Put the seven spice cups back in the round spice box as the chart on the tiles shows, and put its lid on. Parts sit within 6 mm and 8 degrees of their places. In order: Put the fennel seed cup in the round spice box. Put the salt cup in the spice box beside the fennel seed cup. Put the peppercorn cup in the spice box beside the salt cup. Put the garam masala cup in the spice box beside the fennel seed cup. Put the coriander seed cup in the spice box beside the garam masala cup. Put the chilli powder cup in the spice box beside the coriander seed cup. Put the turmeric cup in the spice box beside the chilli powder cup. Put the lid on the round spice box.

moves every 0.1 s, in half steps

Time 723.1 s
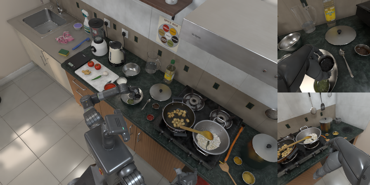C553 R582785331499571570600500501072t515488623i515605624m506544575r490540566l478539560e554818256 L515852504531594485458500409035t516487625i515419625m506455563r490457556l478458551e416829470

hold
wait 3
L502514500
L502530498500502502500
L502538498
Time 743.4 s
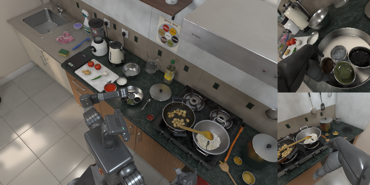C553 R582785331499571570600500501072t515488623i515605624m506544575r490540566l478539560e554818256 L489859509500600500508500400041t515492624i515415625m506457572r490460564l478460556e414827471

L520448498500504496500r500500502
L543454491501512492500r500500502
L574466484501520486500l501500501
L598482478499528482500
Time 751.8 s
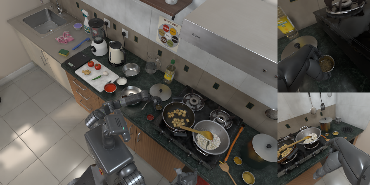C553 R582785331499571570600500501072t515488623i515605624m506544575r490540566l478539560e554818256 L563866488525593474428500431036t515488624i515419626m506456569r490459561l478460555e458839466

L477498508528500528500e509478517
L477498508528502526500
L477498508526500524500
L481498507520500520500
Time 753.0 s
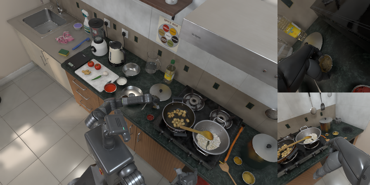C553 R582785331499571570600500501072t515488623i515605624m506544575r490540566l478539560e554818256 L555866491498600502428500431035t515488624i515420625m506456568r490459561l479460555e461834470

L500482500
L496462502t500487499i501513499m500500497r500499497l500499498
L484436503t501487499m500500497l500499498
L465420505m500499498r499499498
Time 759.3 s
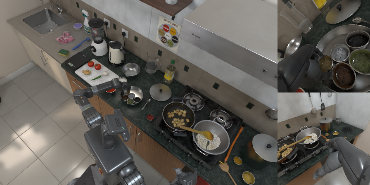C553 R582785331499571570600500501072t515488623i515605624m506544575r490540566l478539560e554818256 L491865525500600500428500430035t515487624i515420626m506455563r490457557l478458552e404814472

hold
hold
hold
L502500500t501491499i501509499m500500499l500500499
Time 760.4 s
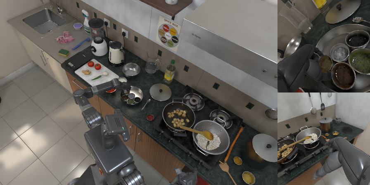C553 R582785331499571570600500501072t515488623i515605624m506544575r490540566l478539560e554818256 L491866525500600500428500431040t515491625i515416626m506455564r489457557l477458552e404814472

L502496500m500501507r501503504l501501503
L502484500m500501507r500502506l501502505
L502468500m500500506r500500504l500501503
L500456502m500500504r500500504
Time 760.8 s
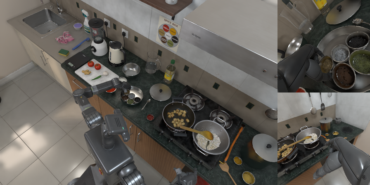C553 R582785331499571570600500501072t515488623i515605624m506544575r490540566l478539560e554818256 L491863525500600500428500431042t515492624i515415626m506456572r490459562l478460557e404813472

L502450498r500500502l500500502
L515450485r500500502
L531454468r500500502
L553466446500504500500
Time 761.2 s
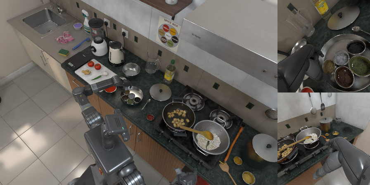C553 R582785331499571570600500501072t515488623i515605624m506544575r490540566l478539560e554818256 L494853522500600500428500431042t515492624i515415626m506456574r490459565l478460558e404810474

L570478423500506500500l501501501
L580488410500510500500
L582492408500512500500
L580494408500514500500
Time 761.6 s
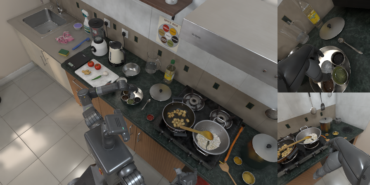C553 R582785331499571570600500501072t515488623i515605624m506544575r490540566l478539560e554818256 L508850505500600500424501435042t515492624i515415626m506456574r490459566l479461559e413818475

L580494408500514500500
L578494408500516500500
L578496406498516500500
L576496408498514500500
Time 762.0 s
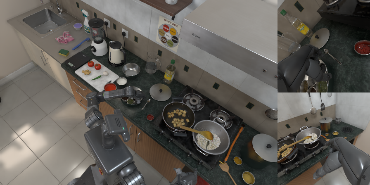C553 R582785331499571570600500501072t515488623i515605624m506544575r490540566l478539560e554818256 L524849487500600500418500443042t515492624i515415626m506456574r490459566l479461559e429827475

L576496406500514500500
L576496406500512500500
L571500412500508500500
L556506426
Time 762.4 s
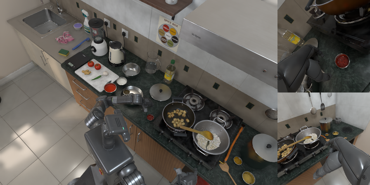C553 R582785331499571570600500501072t515488623i515605624m506544575r490540566l478539560e554818256 L539848468500600500413500450042t515492624i515415626m506456574r490459566l479461559e448834472

L538510447500502500500
L520508474
hold
hold
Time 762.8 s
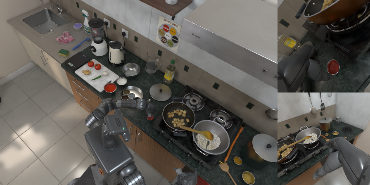C553 R582785331499571570600500501072t515488623i515605624m506544575r490540566l478539560e554818256 L544850460500600501413500451042t515492624i515415626m506456574r490459566l479461559e455836469

hold
hold
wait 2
L496500504
hold
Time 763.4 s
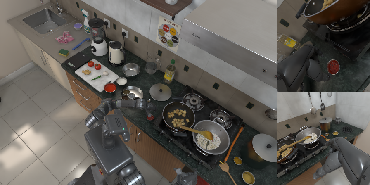C553 R582785331499571570600500501072t515488623i515605624m506544575r490540566l478539560e554818256 L544850461500600500413500451042t515492624i515415626m506456574r490459566l479461559e455836470

hold
hold
hold
L500520502t500504500i500496500
L500538502
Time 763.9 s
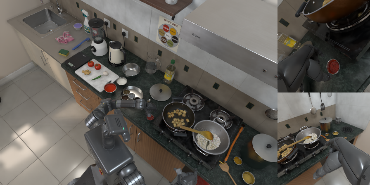C553 R582785331499571570600500501072t515488623i515605624m506544575r490540566l478539560e554818256 L544852461500600500413500451045t515494625i515412626m506456574r490459566l479461559e454836469

L500552502
L500548502498500500500
L498544502
L498536502
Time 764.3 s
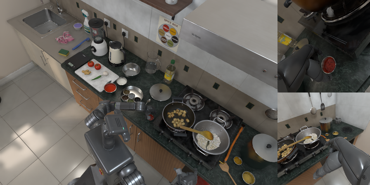C553 R582785331499571570600500501072t515488623i515605624m506544575r490540566l478539560e554818256 L544862461500600499413500451047t515496624i515411626m506456574r490459566l479461559e450840467

L500532500
L500526500
L500516502
hold
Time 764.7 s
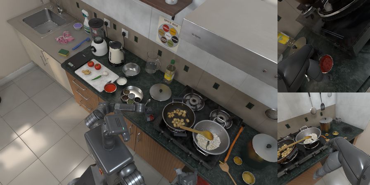C553 R582785331499571570600500501072t515488623i515605624m506544575r490540566l478539560e554818256 L544866461500600499413500451047t515496624i515411626m506456574r490459566l479461559e449841466

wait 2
Lt500497500i500502500
Lt500496500i500503500
Lt500496500i500503500
Lt500496500i500504500
Lt500496500i500504500
Li500504500
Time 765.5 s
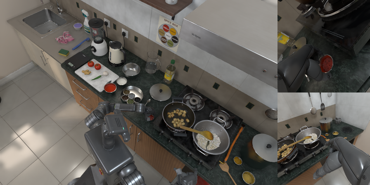C553 R582785331499571570600500501072t515488623i515605624m506544575r490540566l478539560e554818256 L544866461500600499413500451038t515490625i515417626m506456574r490459566l479461559e449841466

Lt500497500i500504500
Lt500497500i500504500
Lt500501500i501500500
Lt501497500i501504500r500500499
Lt501492499i501508499m500500497r500500497l500500498
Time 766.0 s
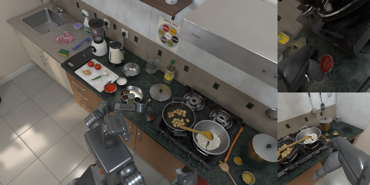C553 R582785331499571570600500501072t515488623i515605624m506544575r490540566l478539560e554818256 L544866461500600499413500451036t515489625i515419626m506456574r490459566l479461559e449841466

Lt501488499i501511499l501500497
L500494500m500500497r500500497
L500478502t500487499i500512499m500500497r500500497l501499498
L497458510500502500500m500500497r500500497l501500498
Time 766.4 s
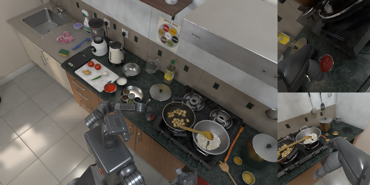C553 R582785331499571570600500501072t515488623i515605624m506544575r490540566l478539560e554818256 L544864461500600499413500451034t515487624i515420625m506456569r490459562l479460556e449841466

L491444537500510500500m500500497r500500497l500500498
L485438565500518500500m500500497r500500497l500500498
L475444588500524500500
L466454600500528500500m500500497r500499497l500499498
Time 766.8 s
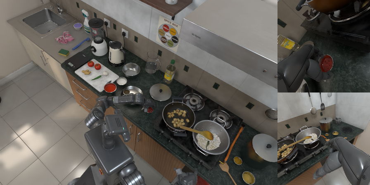C553 R582785331499571570600500501072t515488623i515605624m506544575r490540566l478539560e554818256 L540853474500600500407500462034t515487624i514420625m506456566r490460559l479460553e446833473

L457466603500532500500
L453472603500534500500
L452478600500534500500i502512499m500499498r499499499l500499499
L450484600500534498500
